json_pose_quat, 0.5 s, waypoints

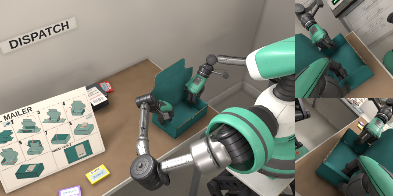R 445 -119 42, 0 0 -100, -6 100 0, 3, tips 14 34 124, 23 52 125, 5 53 125, -11 43 56, -22 42 51. L 435 92 53, 0 -1 -100, -3 100 -1, 12, tips 17 -34 122, 23 -60 124, 6 -61 123, -10 -40 59, -21 -40 53. Base. Camera -246 799 1137, 54 -48 -69, -65 -76 1
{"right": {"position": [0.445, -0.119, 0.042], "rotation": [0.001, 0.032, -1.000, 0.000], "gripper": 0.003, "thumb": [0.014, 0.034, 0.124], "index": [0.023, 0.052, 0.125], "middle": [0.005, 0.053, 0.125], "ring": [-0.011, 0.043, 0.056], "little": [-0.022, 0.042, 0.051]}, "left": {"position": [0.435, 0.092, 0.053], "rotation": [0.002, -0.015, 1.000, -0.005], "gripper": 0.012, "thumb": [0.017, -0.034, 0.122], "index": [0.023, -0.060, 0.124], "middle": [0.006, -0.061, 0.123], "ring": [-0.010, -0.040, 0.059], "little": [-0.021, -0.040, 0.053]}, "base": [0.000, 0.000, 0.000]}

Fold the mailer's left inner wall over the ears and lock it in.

{"right": {"position": [0.444, -0.117, 0.041], "rotation": [0.001, 0.032, -0.999, -0.002], "gripper": 0.000, "thumb": [0.020, 0.075, 0.101], "index": [0.018, 0.031, 0.113], "middle": [0.005, 0.037, 0.116], "ring": [-0.011, 0.044, 0.055], "little": [-0.021, 0.041, 0.051]}, "left": {"position": [0.434, 0.103, 0.027], "rotation": [0.002, -0.014, 1.000, -0.003], "gripper": 0.014, "thumb": [0.015, -0.033, 0.123], "index": [0.023, -0.063, 0.125], "middle": [0.006, -0.063, 0.125], "ring": [-0.010, -0.043, 0.056], "little": [-0.021, -0.041, 0.051]}}
